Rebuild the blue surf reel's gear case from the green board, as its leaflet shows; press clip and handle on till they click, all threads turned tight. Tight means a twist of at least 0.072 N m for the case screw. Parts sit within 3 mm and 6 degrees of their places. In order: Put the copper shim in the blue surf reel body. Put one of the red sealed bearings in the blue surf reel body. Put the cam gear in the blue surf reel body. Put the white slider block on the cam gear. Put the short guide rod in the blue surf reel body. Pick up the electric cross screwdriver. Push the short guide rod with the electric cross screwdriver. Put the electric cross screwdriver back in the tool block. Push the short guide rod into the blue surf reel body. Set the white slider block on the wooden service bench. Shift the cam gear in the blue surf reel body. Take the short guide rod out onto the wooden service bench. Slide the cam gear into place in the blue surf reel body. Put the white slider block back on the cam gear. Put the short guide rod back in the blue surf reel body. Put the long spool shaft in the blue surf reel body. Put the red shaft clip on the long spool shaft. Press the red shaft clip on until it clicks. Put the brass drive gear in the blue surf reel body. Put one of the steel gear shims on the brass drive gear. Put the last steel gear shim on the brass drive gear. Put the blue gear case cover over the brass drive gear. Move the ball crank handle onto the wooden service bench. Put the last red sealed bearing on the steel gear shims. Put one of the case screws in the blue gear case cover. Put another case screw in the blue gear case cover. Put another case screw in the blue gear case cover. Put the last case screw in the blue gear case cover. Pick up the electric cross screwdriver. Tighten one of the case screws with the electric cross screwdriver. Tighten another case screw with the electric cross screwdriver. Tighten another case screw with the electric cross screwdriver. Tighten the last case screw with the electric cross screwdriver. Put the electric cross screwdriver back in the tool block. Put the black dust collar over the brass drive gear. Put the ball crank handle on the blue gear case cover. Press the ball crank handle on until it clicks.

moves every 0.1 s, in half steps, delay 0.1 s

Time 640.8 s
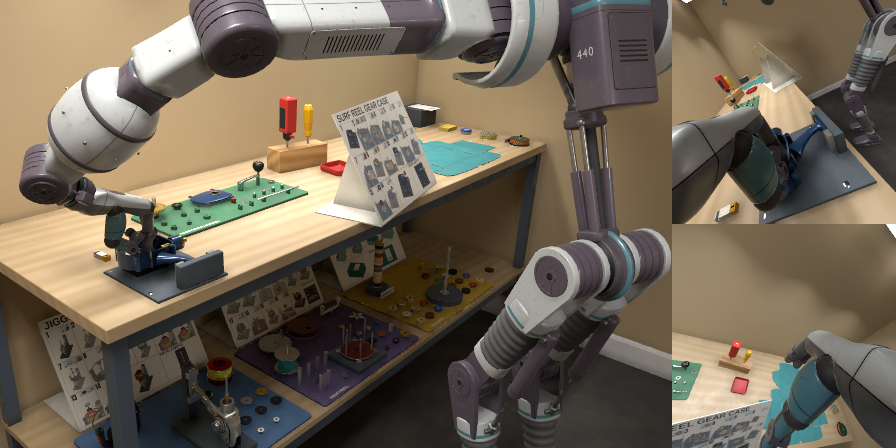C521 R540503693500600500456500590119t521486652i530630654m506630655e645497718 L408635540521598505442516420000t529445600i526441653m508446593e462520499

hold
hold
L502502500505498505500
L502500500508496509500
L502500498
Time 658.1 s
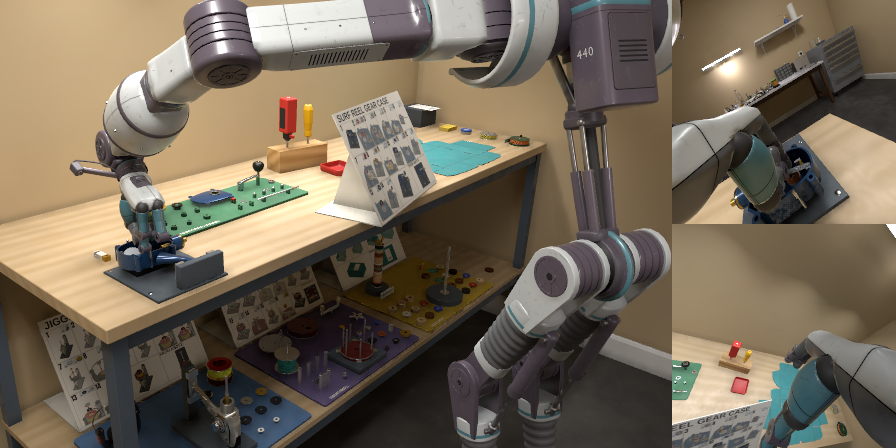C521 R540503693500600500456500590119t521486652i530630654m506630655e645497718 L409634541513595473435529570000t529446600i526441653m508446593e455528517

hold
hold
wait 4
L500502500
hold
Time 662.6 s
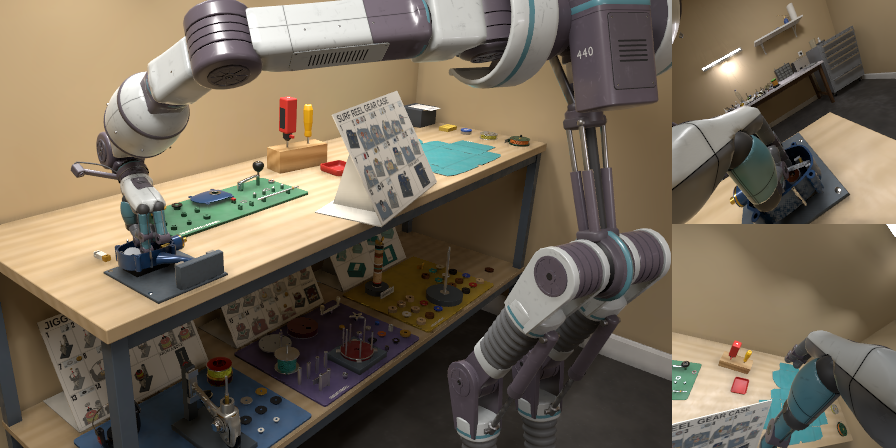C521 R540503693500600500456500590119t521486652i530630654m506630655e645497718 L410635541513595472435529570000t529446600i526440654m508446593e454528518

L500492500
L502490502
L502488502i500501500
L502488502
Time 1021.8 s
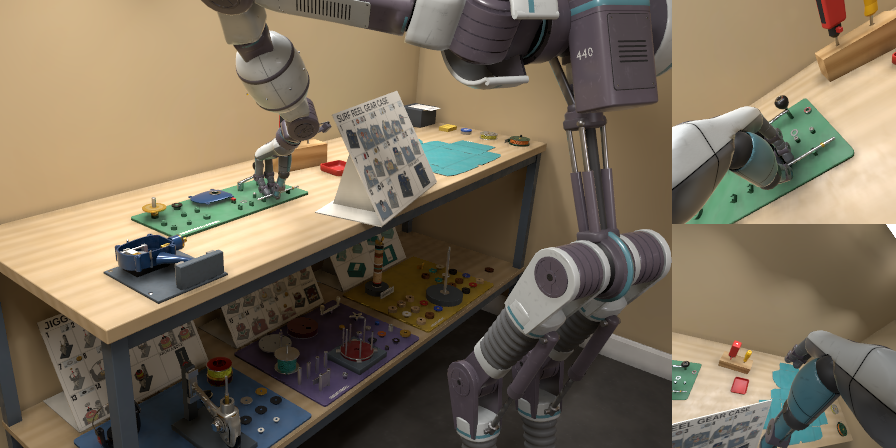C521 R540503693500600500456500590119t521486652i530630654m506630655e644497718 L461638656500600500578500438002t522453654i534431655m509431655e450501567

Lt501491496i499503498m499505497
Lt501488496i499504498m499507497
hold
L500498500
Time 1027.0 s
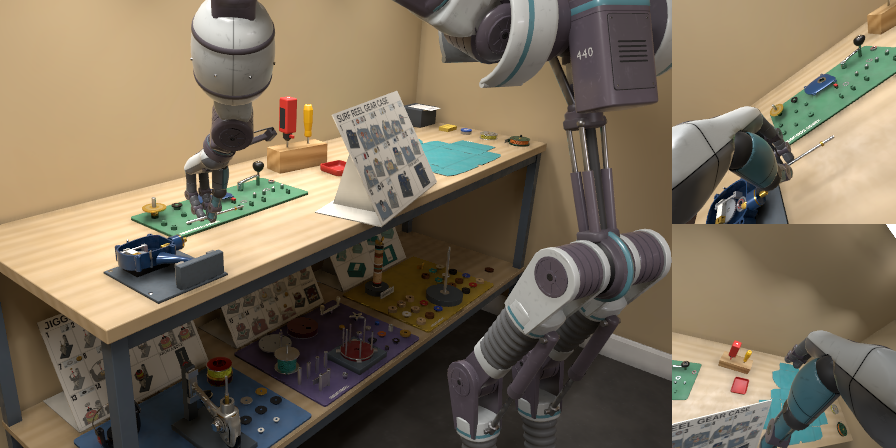C521 R540503693500600500456500590119t521486652i530630654m506630655e644497718 L435626573500600500575500434000t522452653i534431654m509432654e471475498

L499530496
L498518498
L500508500
L500502498
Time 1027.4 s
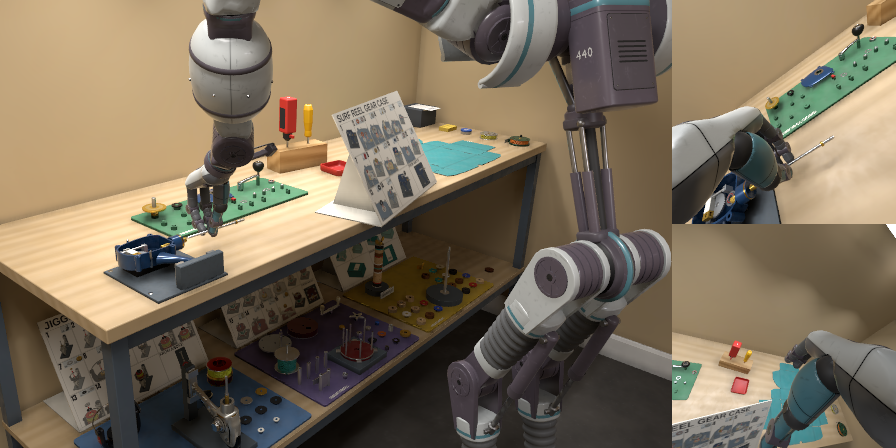C521 R540503693500600500456500590119t521486652i530630654m506630655e644497718 L435632572500600500575500434000t522452653i534431654m509432654e470479498

L497500496
L495500495
L495500495
L497500496
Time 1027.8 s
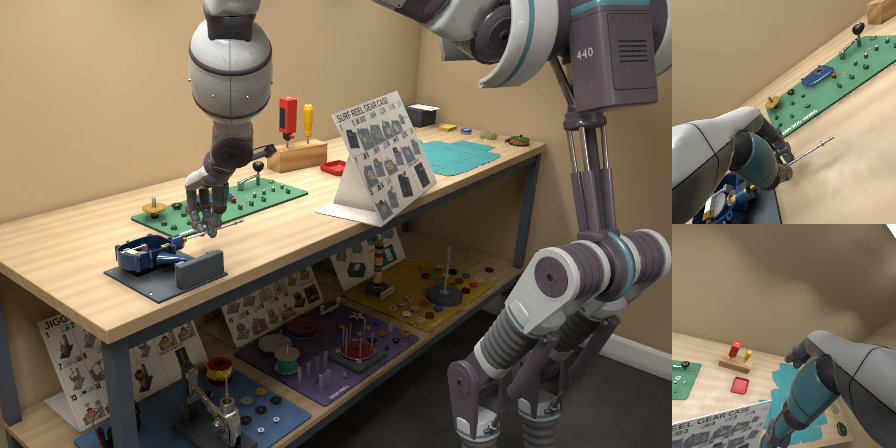C521 R540503693500600500456500590119t521486652i530630654m506630655e644497718 L434632572500600500575500434000t522452653i534431654m509432654e470480498

L497500496
hold
hold
hold
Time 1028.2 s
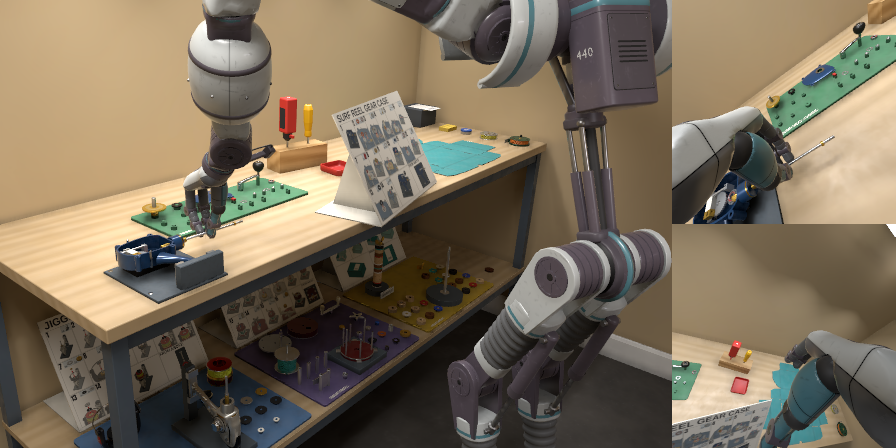C521 R540503693500600500456500590119t521486652i530630654m506630655e644497718 L434632571500600500575500434000t522452653i534431654m509432654e470480497

L503500504
L505500507
L503502507
L501502506
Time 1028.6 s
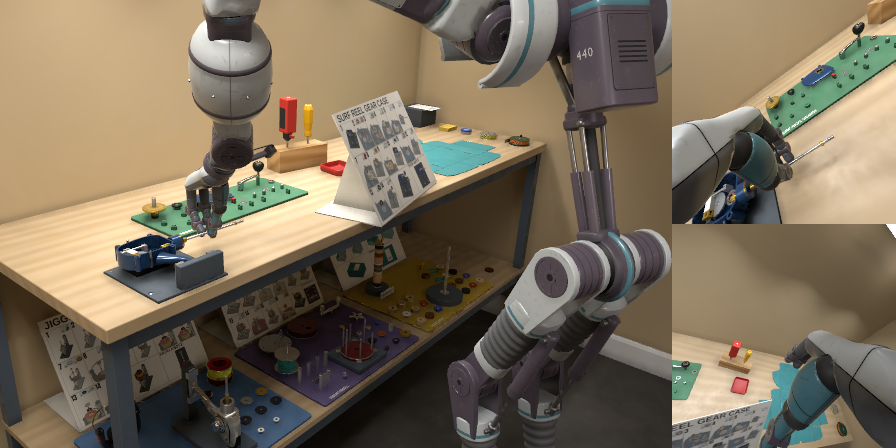C521 R540503693500600500456500590119t521486652i530630654m506630655e644497718 L435632572500600500575500434000t522452653i534431654m509432654e470480497

L498502500
L495502497
L495500495
L497500494
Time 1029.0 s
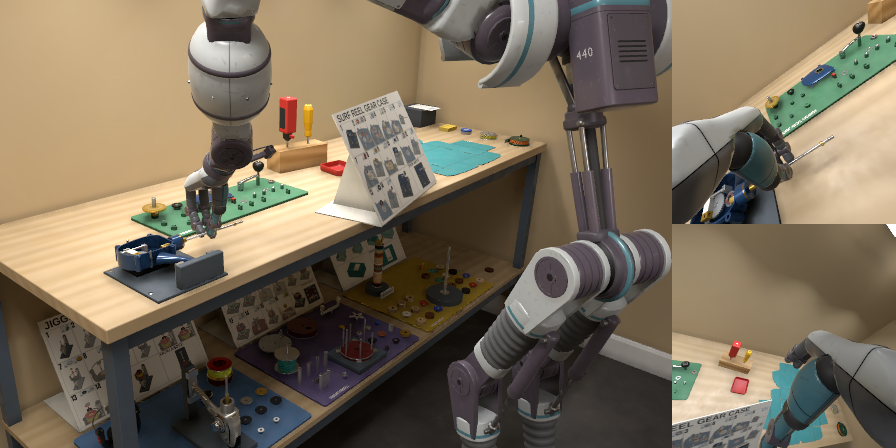C521 R540503693500600500456500590119t521486652i530630654m506630655e644497718 L434633572500600500575500434000t522452653i534431654m509432654e470480498

L497498496
L498500498
L498500498
hold
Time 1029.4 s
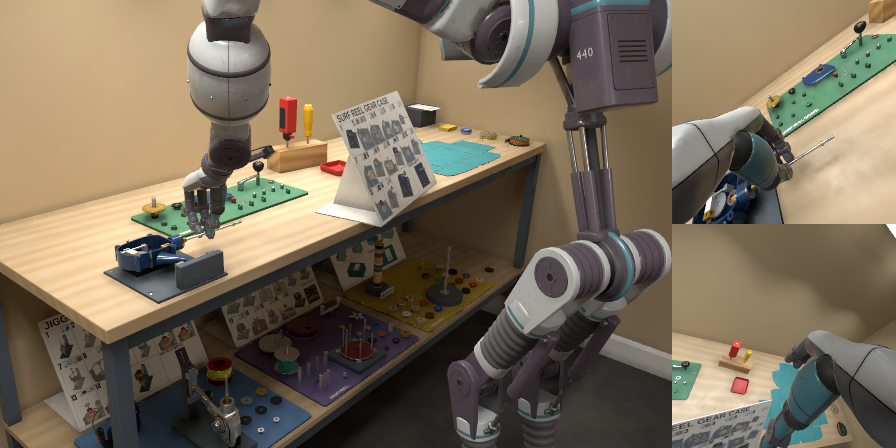C521 R540503693500600500456500590119t521486652i530630654m506630655e644497718 L434633571500600500575500434000t522452653i534431654m509432654e470480497

hold
hold
L495500493
L489500484
L481498475
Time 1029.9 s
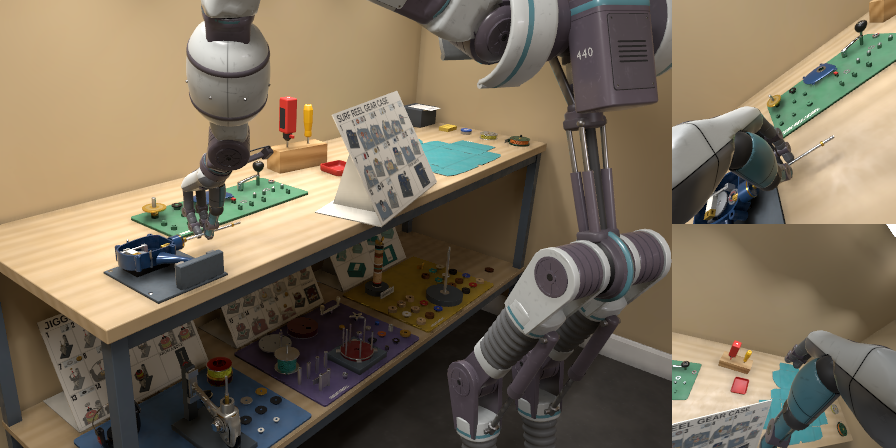C521 R540503693500600500456500590119t521486652i530630654m506630655e644497718 L432633570500600500575500434000t522452653i534431654m509432654e471480496

L476498470
L479500474500500498500
L484502483t500493498m499504499
Lt500498499i500501499m500501499
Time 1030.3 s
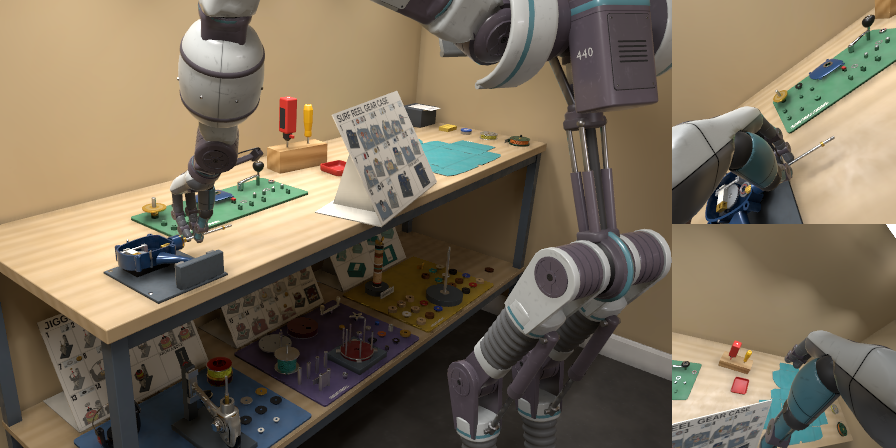C521 R540503693500600500456500590119t521486652i530630654m506630655e644497718 L428632565501600500575500434000t522452653i534431654m509432655e472480494

L497500496t500501500i500499500m500500499
Lm500499500
Lt500501500i500499500m500499500
Lt500501500i500499500m500499500
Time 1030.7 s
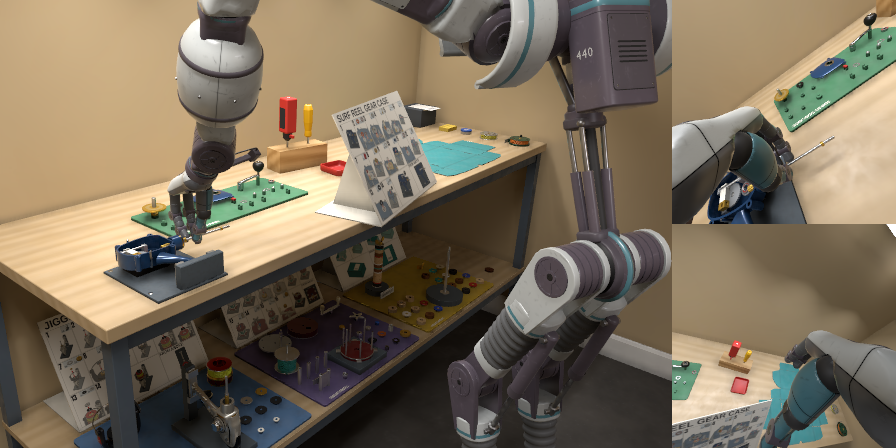C521 R540503693500600500456500590119t521486652i530630654m506630655e644497718 L428632564501600500575499434003t522454653i534430654m509430655e472480494

Lt500503500i500497500m500497500
Lt500505500i500495500m500493500
Li500495500m500494500
Li500497500m500497500
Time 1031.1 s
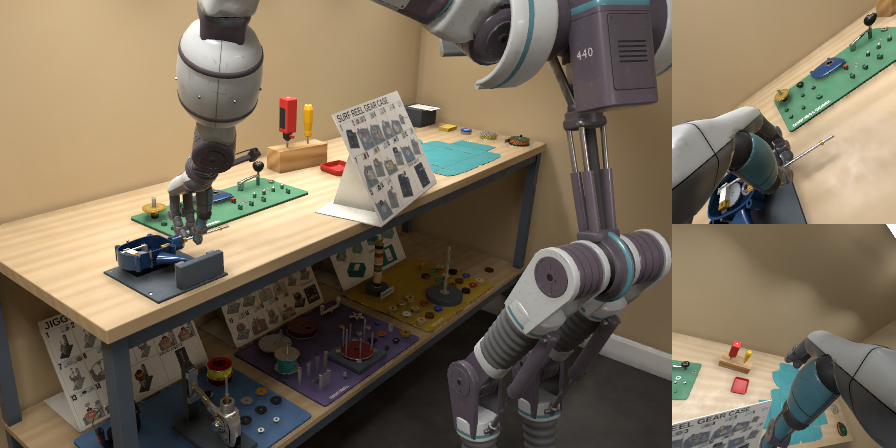C521 R540503693500600500456500590119t521486652i530630654m506630655e644497718 L428633564501600500575499434011t522457653i534426654m509426655e472480494

L503500504
L513500516t500501500
L526500532
L545500554
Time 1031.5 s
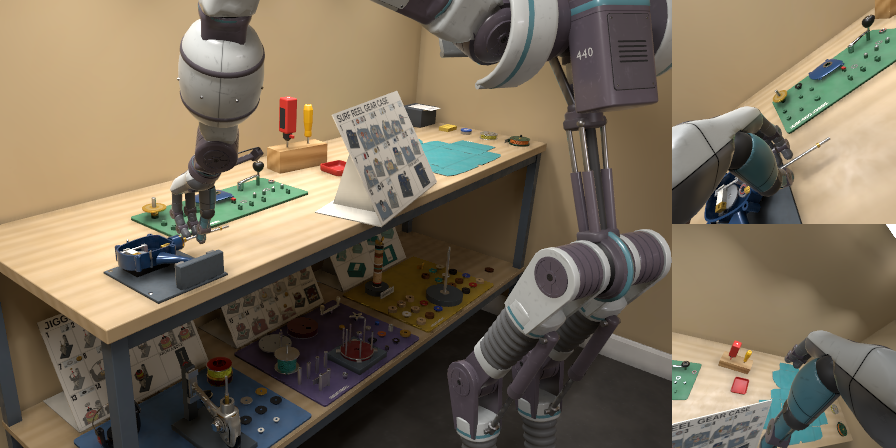C521 R540503693500600500456500590119t521486652i530630654m506630655e644497718 L429632566501600500575499434015t522459653i534424654m509424655e472480494

L561502574e477504537
L566502579e475510537
L561500572e479518528
L545500554e485518517
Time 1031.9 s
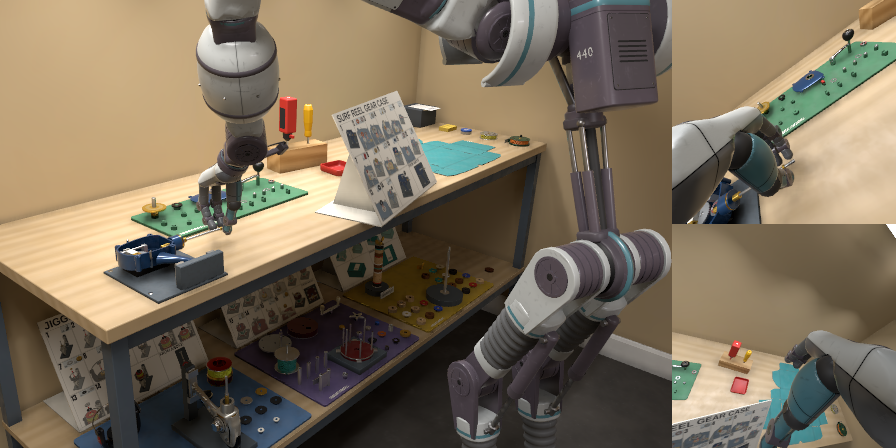C521 R540503693500600500456500590119t521486652i530630654m506630655e644497718 L442633582501600499575499434015t522460653i534424654m509424655e467481501

L531500533e490514510
L524498510e498504500
L523498492e503496495
L517500484e505494495
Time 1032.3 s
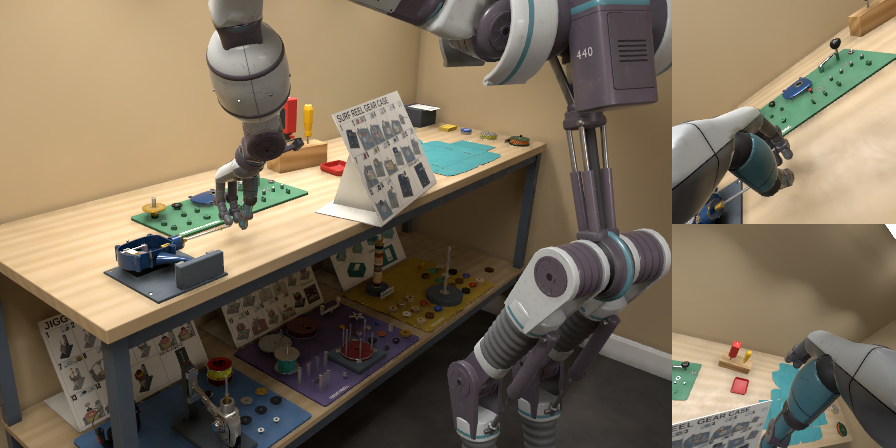C521 R540503693500600500456500590119t521486652i530630654m506630655e644497718 L449632587501600499575499434015t522460653i534424654m509424655e465484504

L507498484
L497500482
L483500477
L471500465
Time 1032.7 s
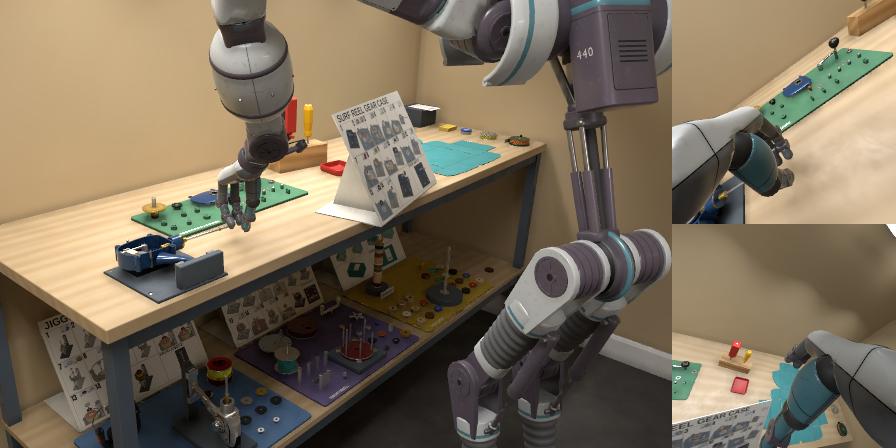C521 R540503693500600500456500590119t521486652i530630654m506630655e644497718 L450632583500600500575499434015t522460653i534424654m509424655e466482502

L460502453
L457500447
L462500452
L474500468
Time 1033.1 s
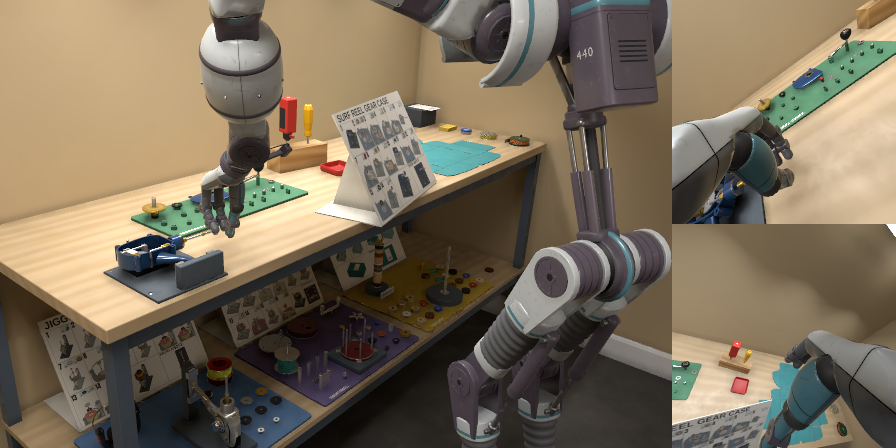C521 R540503693500600500456500590119t521486652i530630654m506630655e644497718 L442632573501600500575499434015t522460653i534424654m509424655e469479499

L485500485
L493500493
L497500494
hold
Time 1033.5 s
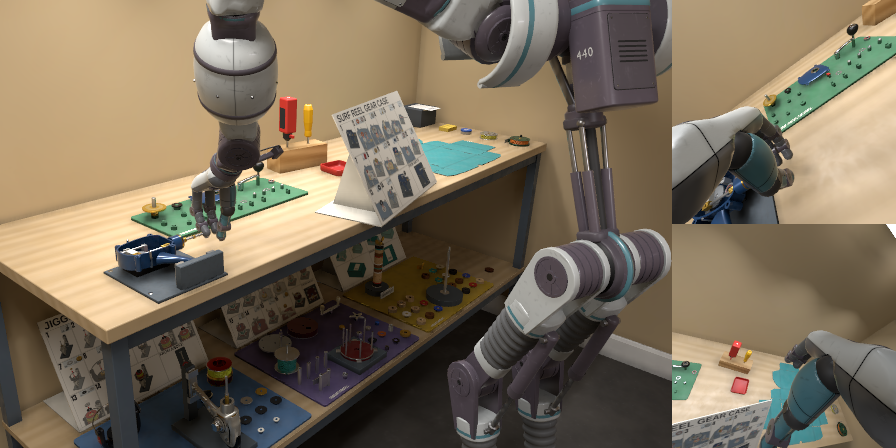C521 R540503693500600500456500590119t521486652i530630654m506630655e644497718 L439632570501600500575499434015t522460653i534424654m509424655e471479497

hold
hold
L495500497
L493500493
L492500491
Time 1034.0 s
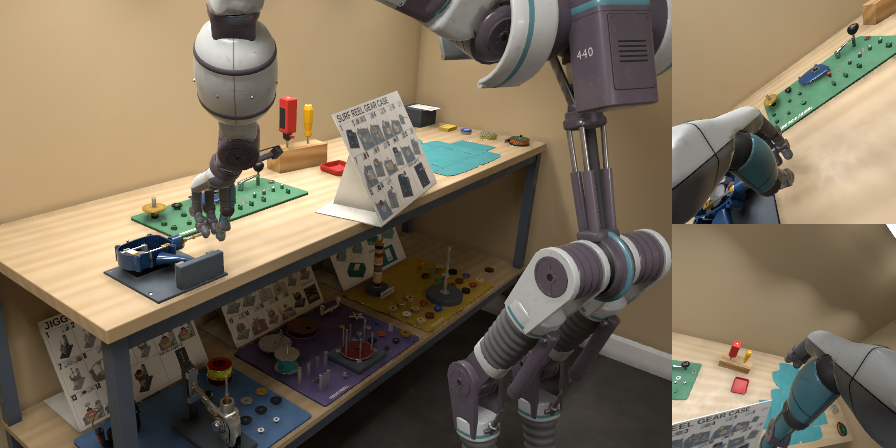C521 R540503693500600500456500590119t521486652i530630654m506630655e644497718 L438632569501600500575499434015t522460653i534424654m509424655e471479497

L494500491
L495500493
hold
hold
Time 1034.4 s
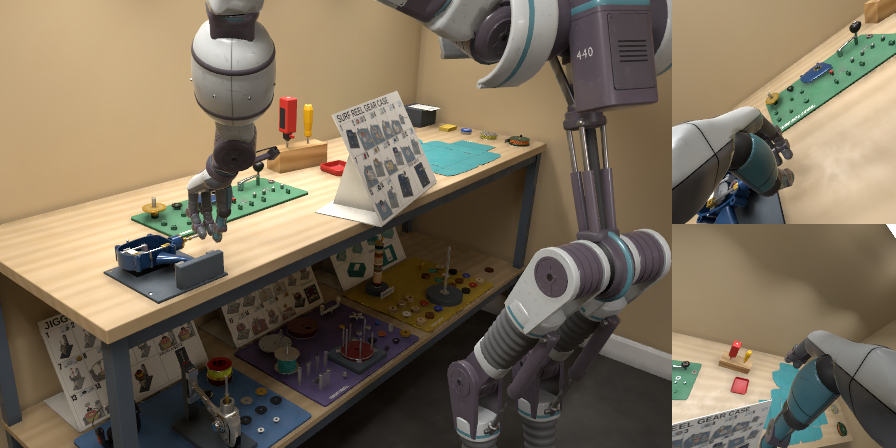C521 R540503693500600500456500590119t521486652i530630654m506630655e644497718 L437632568501600500575499434015t522460653i534424654m509424655e472479496

L500500500
hold
hold
L505496507m499500500e498494509
L510492512e496490513
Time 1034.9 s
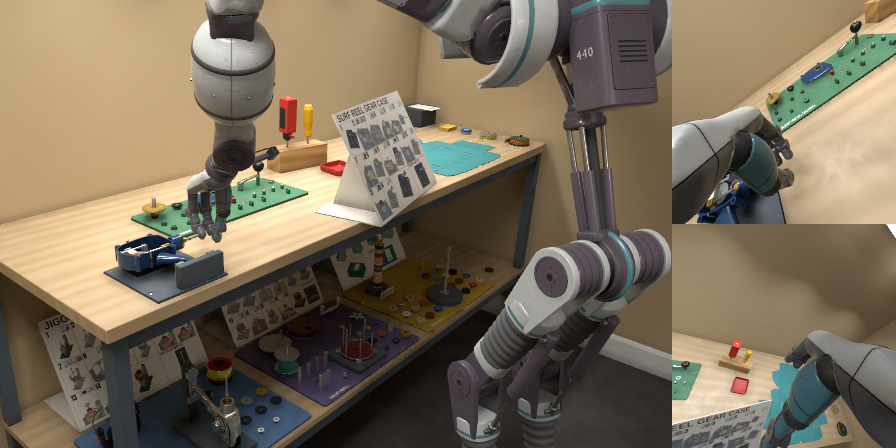C521 R540503693500600500456500590119t521486652i530630654m506630655e644497718 L437632568501600500575499434015t522460653i534424654m509424655e472479496

L508476509
L503458504
L502448500
L500448500m501500500
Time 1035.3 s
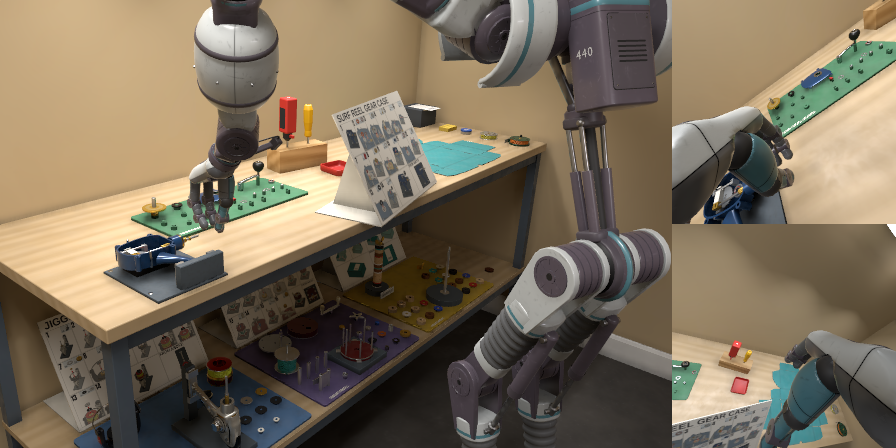C521 R540503693500600500456500590119t521486652i530630654m506630655e644497718 L438626569500600500575499434015t522460653i534424654m508424655e473474497

L500466500
L500488500
hold
hold
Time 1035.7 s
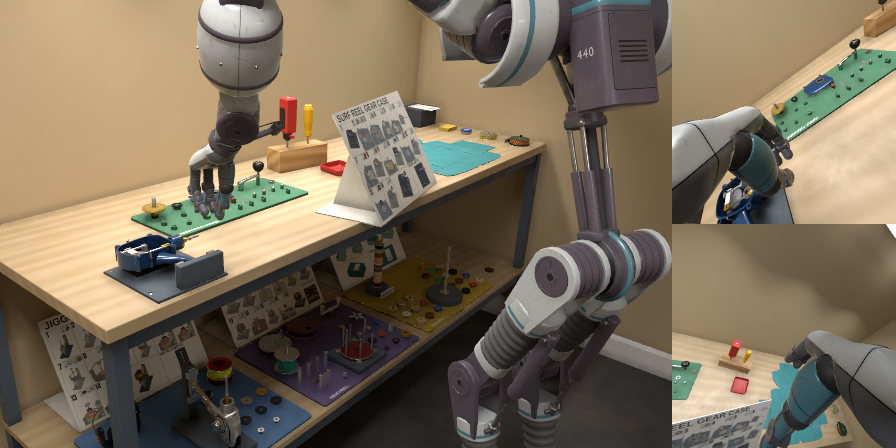C521 R540503693500600500456500590119t521486652i530630654m506630655e644497718 L438620569500600500575499434015t522460653i534424654m509424655e476467497

hold
hold
hold
Lt499506502i499492503m499504497
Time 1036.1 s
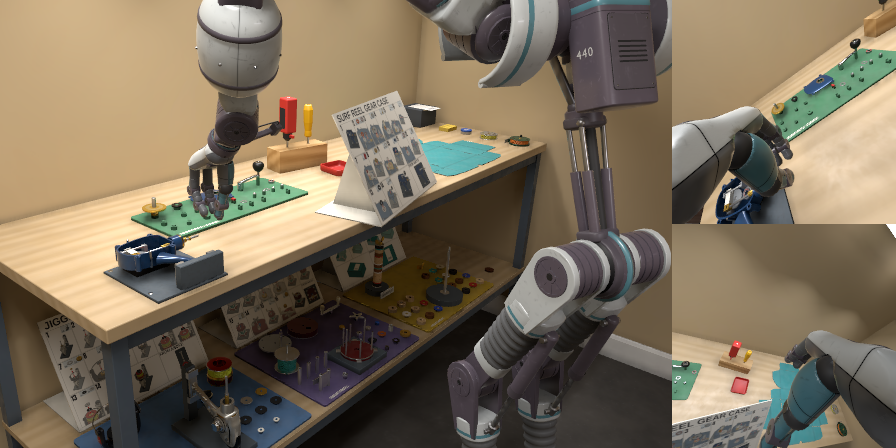C521 R540503693500600500456500590119t521486652i530630654m506630655e644497718 L438620569501600500575499434015t522460653i534424654m509424655e476467497

Lt499522503i498474504m498517482
Lt499539502i495460502m498524459
Lt501543498i492459497m499517448
Lt501534496i493470495m501504459
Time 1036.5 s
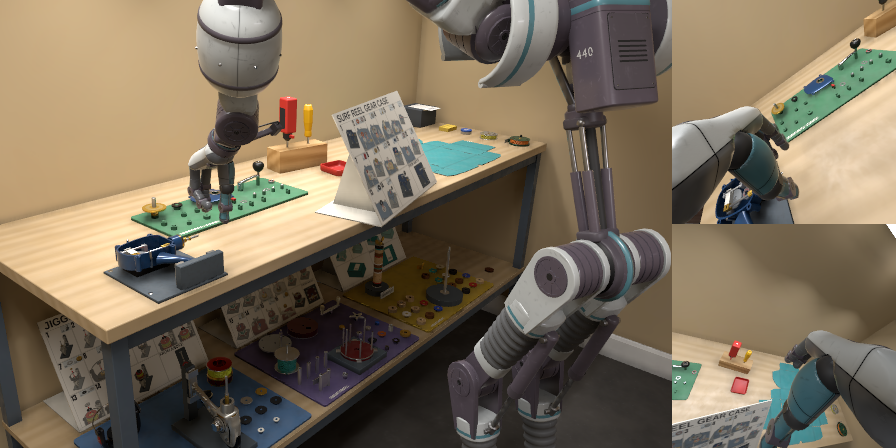C521 R540503693500600500456500590119t521486652i530630654m506630655e644497718 L438620569501600500575499434057t521494656i529386657m507448615e476467497

Lt501519496i493485496m501498479
Lt500509498i495494498m501498493
hold
L500500500500502500500t500498500i499501500
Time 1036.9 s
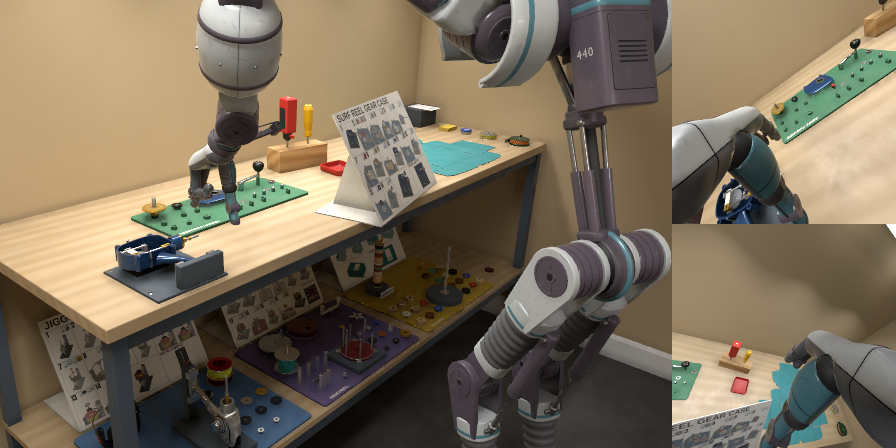C521 R540503693500600500456500590119t521486652i530630654m506630655e644497718 L438620569501600500575499434085t522514652i522371653m508446594e476467497

L500498500500512500500t500494501i499504501m500500499
L500498500500522500500t500491501i500506501
L500496502500530500500t500490501i500507500
L499494504500532500500t500490500i500507499
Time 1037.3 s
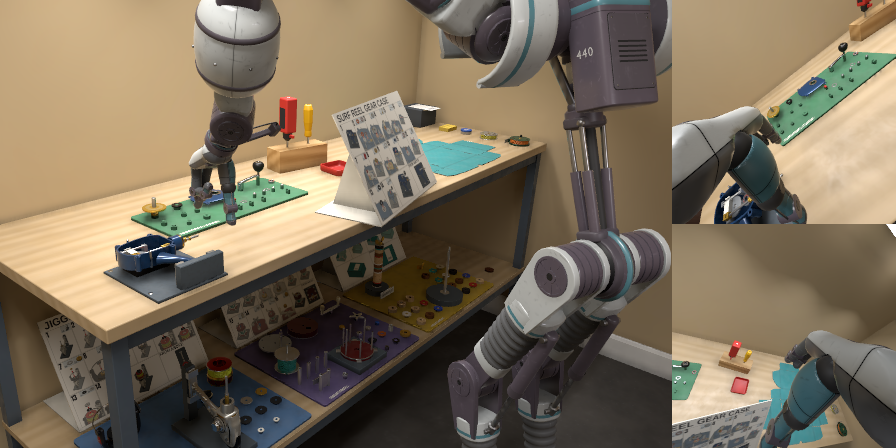C521 R540503693500600500456500590119t521486652i530630654m506630655e644497718 L438619570500600500564499424071t522504653i522381656m508446593e478468493

L497494507500532500500t500489500i500507499
L500494510500532500500t500489500i500507499
L499494515500530500500t500490499i500509500
L498494521500530500500t500490494i499510496
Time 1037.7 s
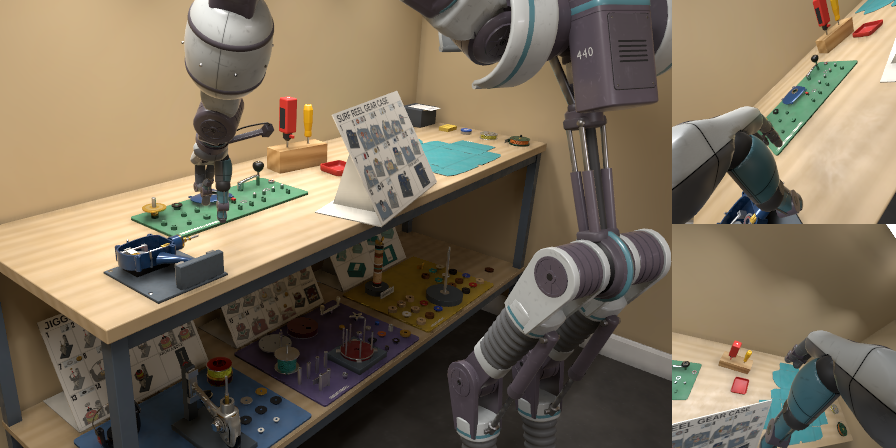C521 R540503693500600500456500590119t521486652i530630654m506630655e645497718 L438618571500600499547500412055t522493653i522389655m508446593e479471489

L499496525500530500500t501489487i500511491
L497496529500532498500t502489483i502510486
L497496535500530498500i503509484e489534494
L497498539500530500500t501494491i502509489e485536499
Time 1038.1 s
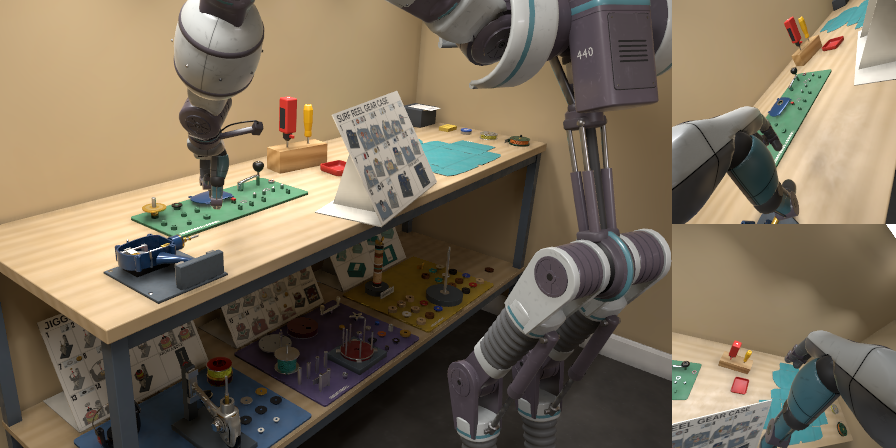C521 R540503693500600500456500590119t521486652i530630654m506630655e644497718 L437617577500600499525499403033t523478639i523404643m508446593e479477487

L496498544500528500500t501493496i502509495e481532508
L497498547500528500500t500490498i501510499e477532517
L496500552500526500500t500491500i501511500e474532521
L498502555502526498500i501505500e472536524
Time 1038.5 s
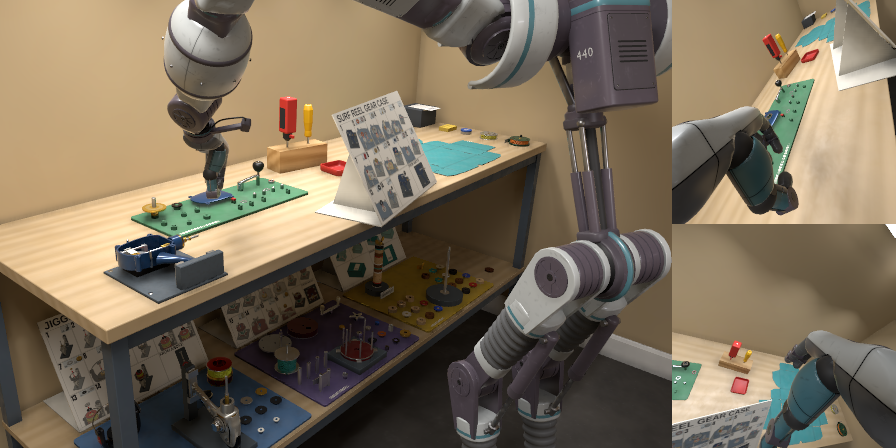C521 R540503693500600500456500590119t521486652i530630654m506630655e644497718 L437617587499600499504499400019t524470633i525416635m508446593e475484488

L496502562500526500500t500495500i500505500e469540528
L496504566500526500500t500494500i500503500
L495504568500526500500t500504499i500503499
L495506568500524500500t500504500i500501500
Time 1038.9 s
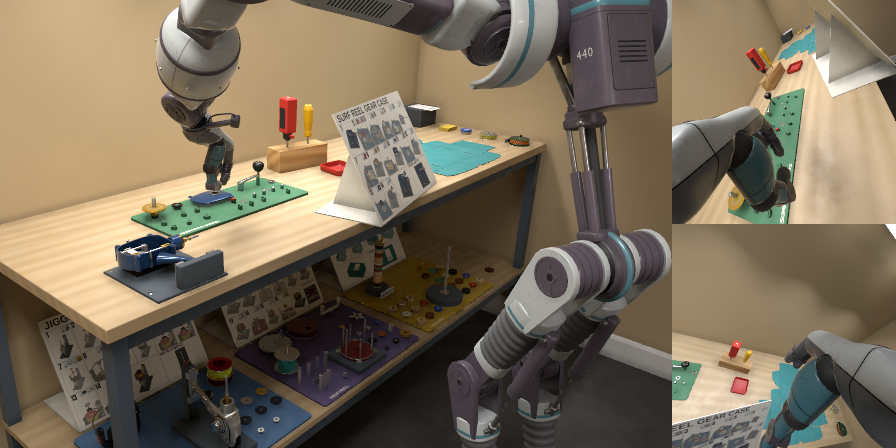C521 R540503693500600500456500590119t521486652i530630654m506630655e644497718 L436617600500600500484500401008t524462634i526422635m508446593e468492494

L496506572500524500500t500501500i500501500
L496508574500522500500t500497500
L496510576500522500500t500495500
L496512574500522500500t500499500i500501500
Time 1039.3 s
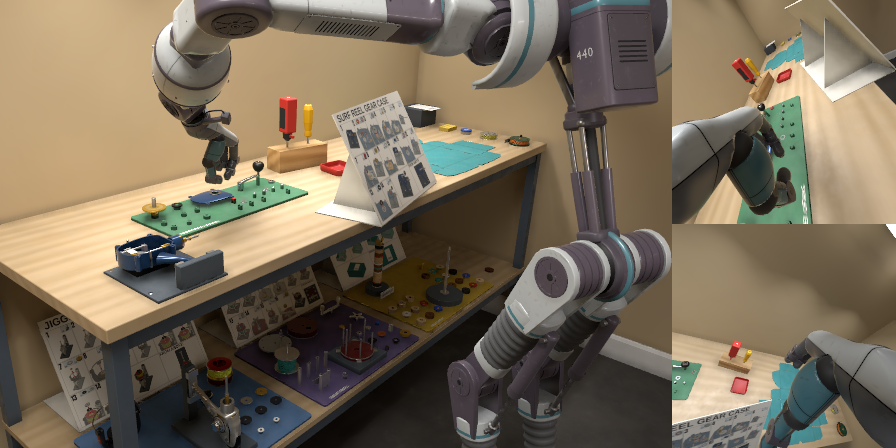C521 R540503693500600500456500590119t521486652i530630654m506630655e644497718 L435619616500600500466500406009t524464633i526423635m508446593e461506502

L496514572500520500500t500498499i500503499m500500498
L495516568500518500500t500498500i500499500m500500501
L494518566500518500500t500499499i500501499m500500501
L496520562500516502500t500499500i500499500m500500501
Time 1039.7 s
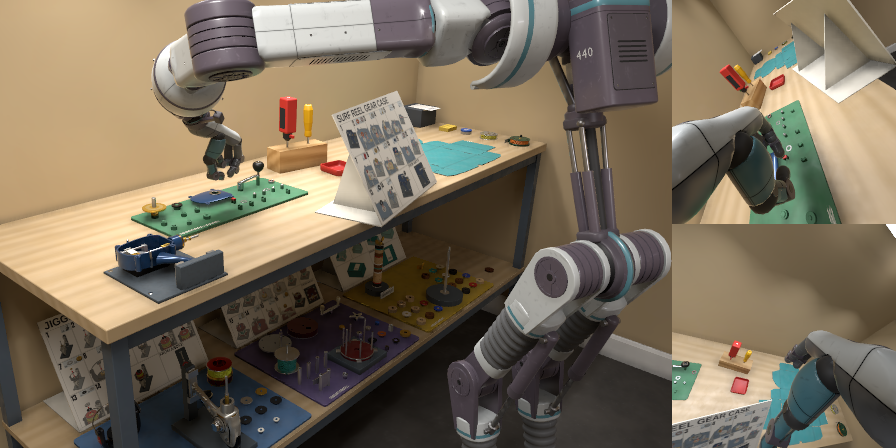C521 R540503693500600500456500590119t521486652i530630654m506630655e644497718 L434622631500600500452500412006t524461633i526424635m508446592e457526511

L498522555500516502500t500499500e492562552
L499524547500514500500
L497528537500512500500
L499532527500512500500
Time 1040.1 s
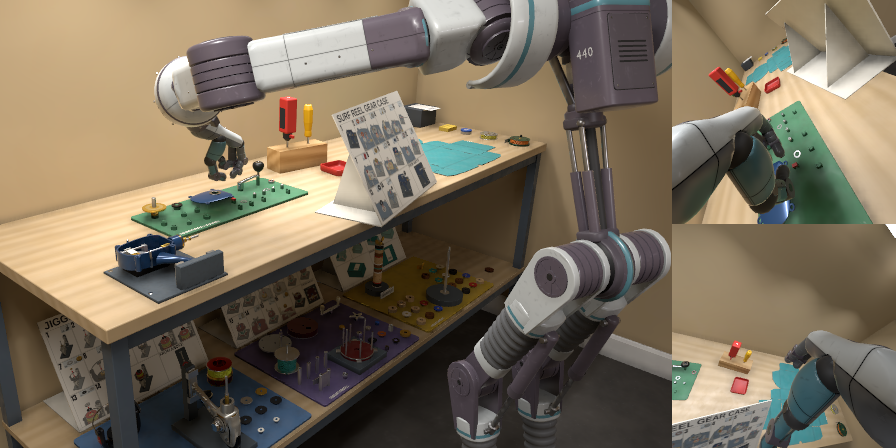C521 R540503693500600500456500590119t521486652i530630654m506630655e644497718 L433627643500600500443500418005t524460633i527424635m508446593e455541523

L499522515500510502500
L499514504
L500506500
hold
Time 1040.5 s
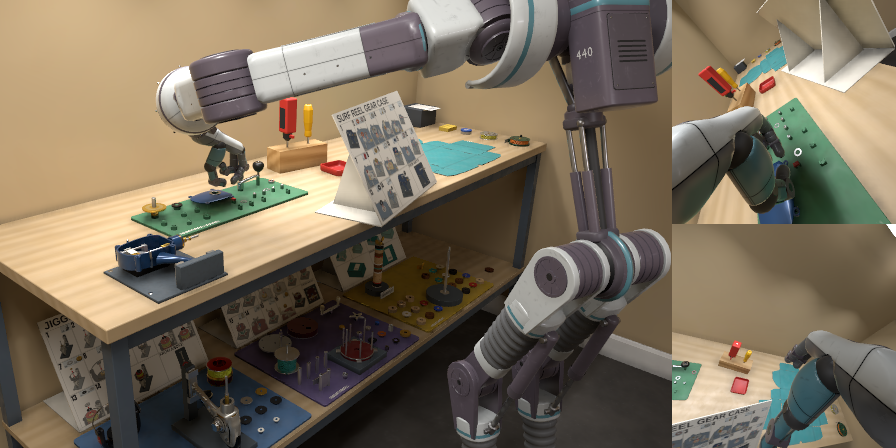C521 R540503693500600500456500590119t521486652i530630654m506630655e644497718 L433632646500600500438500422005t524460633i527424635m508446593e455547528

hold
hold
hold
L511524502500502498500
L519546504
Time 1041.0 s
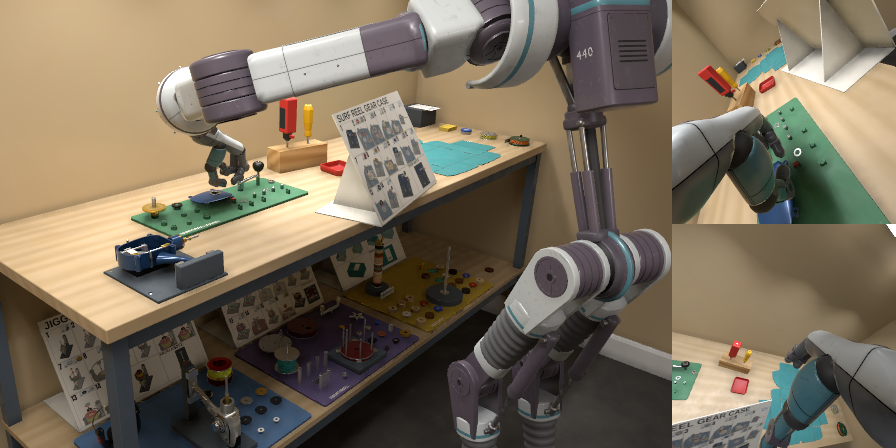C521 R540503693500600500456500590119t521486652i530630654m506630655e644497718 L433632646499600500438500422005t524460633i527424635m508446593e455547528

L517548503
L504530501
L498516500
L500508500
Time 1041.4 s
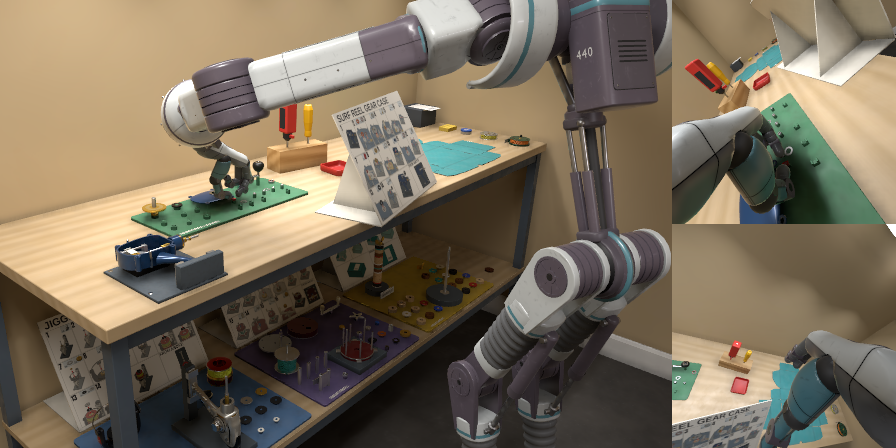C521 R540503693500600500456500590119t521486652i530630654m506630655e644497718 L436641646500600500437500422005t524460633i527424635m508446593e455551530

hold
Lt500499500i500501500
Lt500496500i500504500
hold
Lt500496500i501504500
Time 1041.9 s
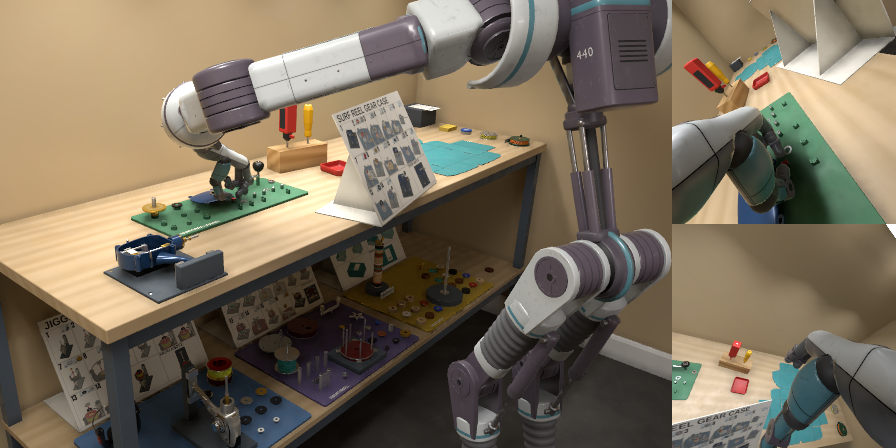C521 R540503693500600500456500590119t521486652i530630654m506630655e644497718 L436641646500600500437500422004t524459633i527425635m508446593e455551530

Lt500497500i501504500
Lt500497500i501504500
Lt500497500i500504500
Lt500497500i500504500
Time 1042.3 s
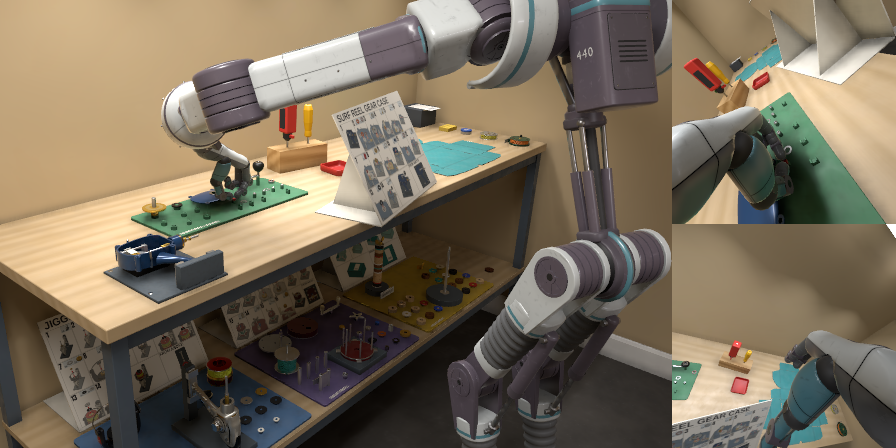C521 R540503693500600500456500590119t521486652i530630654m506630655e644497718 L436641646500600500437500422000t524455633i528430635m508446593e455551530

Lt500500501i500501500
Lt500499499i500501499
Lt501497498i501503498m500500496
Lt501496497i501504498
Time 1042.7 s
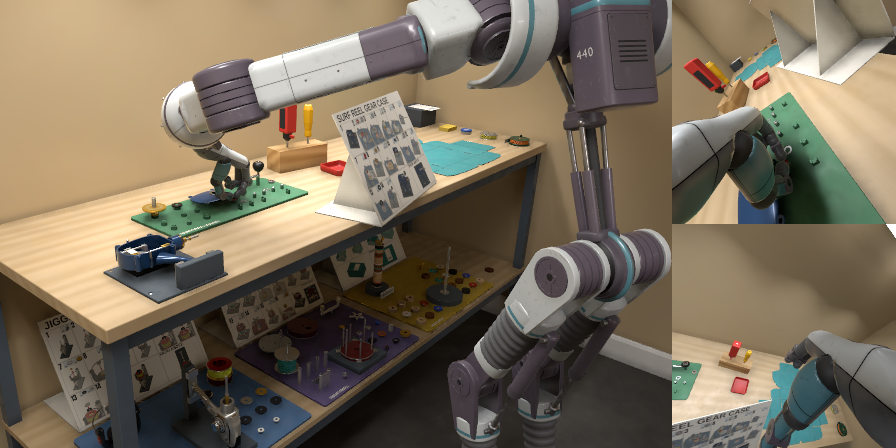C521 R540503693500600500456500590119t521486652i530630654m506630655e644497718 L436641646500600500437500422000t524454634i528431635m508446593e455551530

Lt501495497i501505498m500500496
L500494500m500500496
L500486500m500500496
L500478500m500500496
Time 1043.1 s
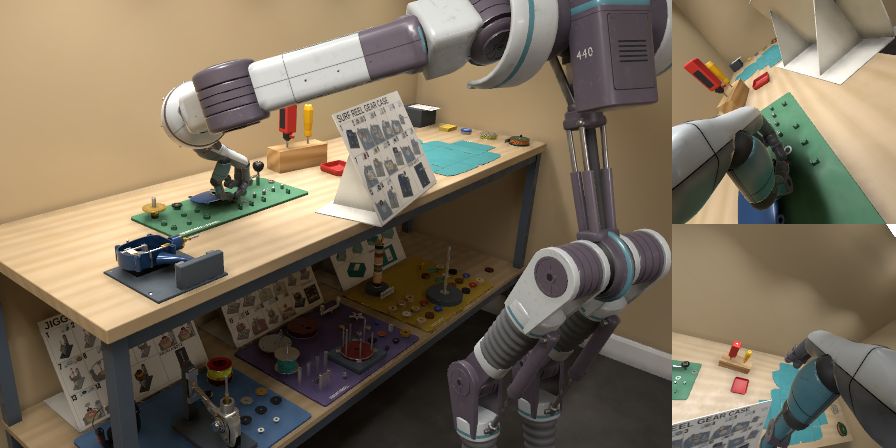C521 R540503693500600500456500590119t521486652i530630654m506630655e644497718 L436641646500600500437500422000t524454633i528432635m508446588e455551530

L500472500m500500496
L500466500
L500466500m500500496
L500478500
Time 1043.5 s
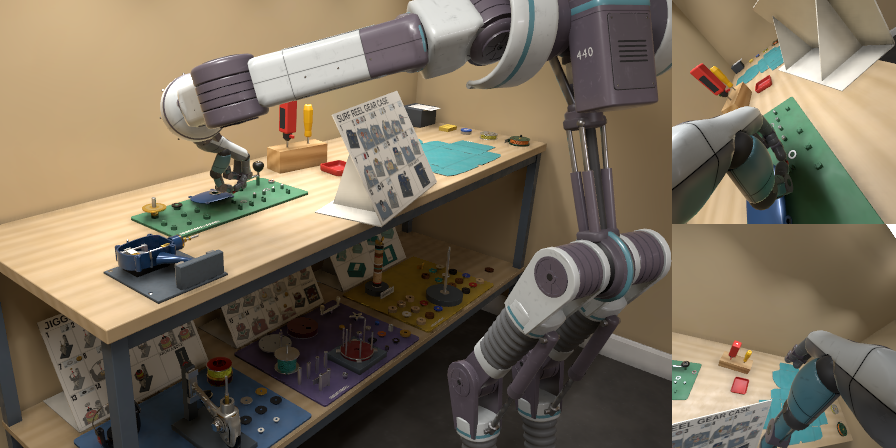C521 R540503693500600500456500590119t521486652i530630654m506630655e644497718 L436635646500600500437500422000t524454633i528432635m509446583e455549529

L498490500
Lm500499498
L500500500
hold
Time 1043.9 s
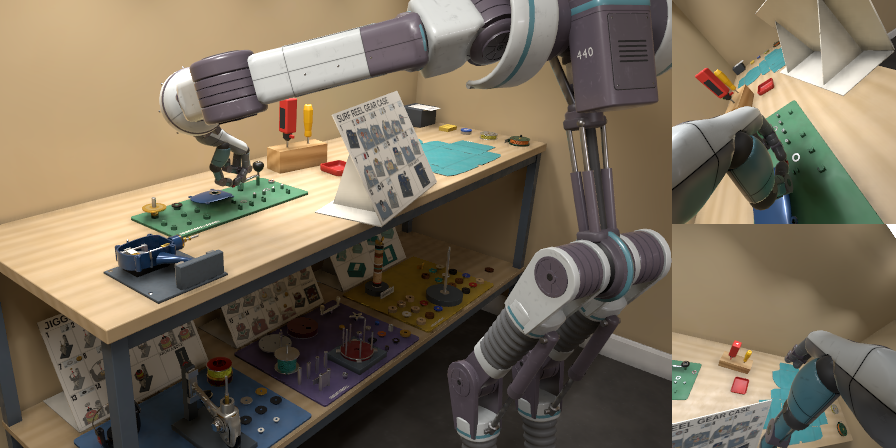C521 R540503693500600500456500590119t521486652i530630654m506630655e644497718 L436632646500600500437500422000t524454633i528432635m509445580e455547528

hold
L499492494498502500500
L495486487
L490482471500502498500
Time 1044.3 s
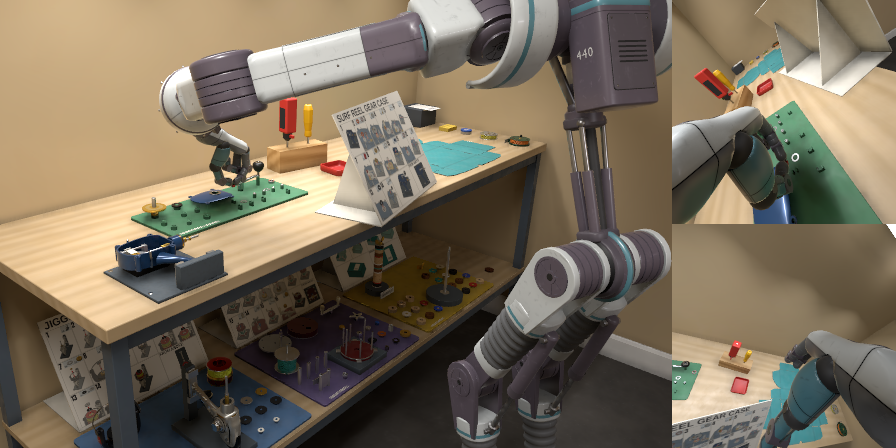C521 R540503693500600500456500590119t521486652i530630654m506630655e644497718 L436631646500600499437500423000t524454633i528432635m509445579e455547528

L485482452500504498500
L479482431498504498500
L476482417498504498500
L474484407497506496500
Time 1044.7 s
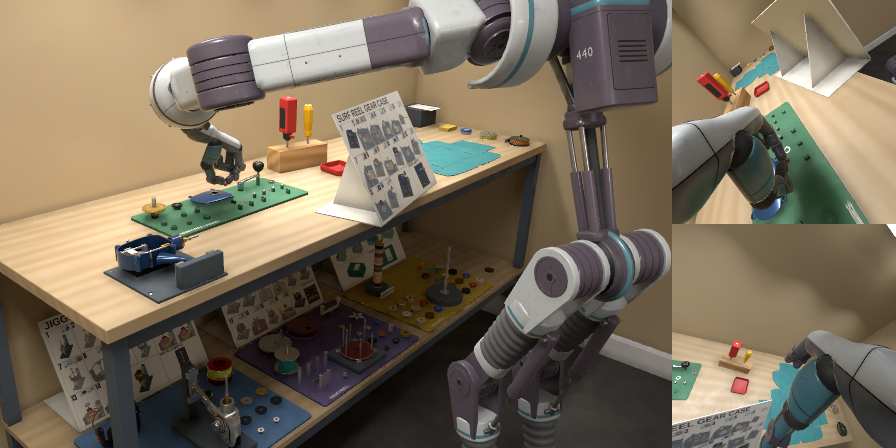C521 R540503693500600500456500590119t521486652i530630654m506630655e644497718 L432627634501600498435499424000t524454633i528432636m509445579e455540522

L471486400497506496500
L468490398497506496500
L468492398
L470494398497504496500
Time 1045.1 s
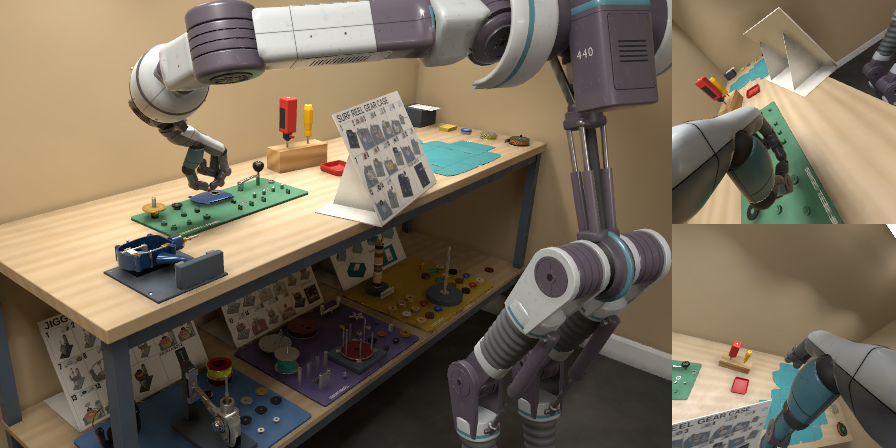C521 R540503693500600500456500590119t521486652i530630654m506630655e644497718 L425624609503600497432500427000t524454633i528432636m509445579e457523510

L470494396497506496500
L469496394498506498500
L468496396498506498500
L470498396
